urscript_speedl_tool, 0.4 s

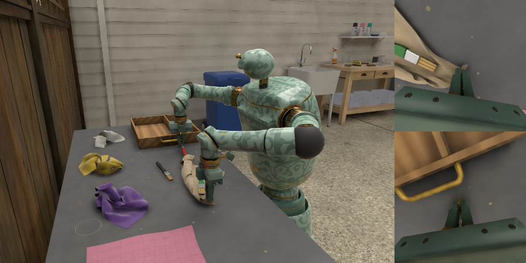R -82 530 1305, 1 100 0, 98 -1 21, 7. L 41 532 832, 0 100 -1, 32 0 -95, 2. Base. Camera 563, 0 33 94, 100 0 0

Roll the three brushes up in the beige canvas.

speedl(in_tool([0.000, 0.000, 0.000, 0.00, 0.00, 0.00]), a=5) # right
rq_move(244) # right
speedl(in_tool([-0.001, 0.011, -0.001, 0.00, 0.00, 0.00]), a=5) # left
rq_move(248) # left
set_base([0.000, 0.000, 0.000])
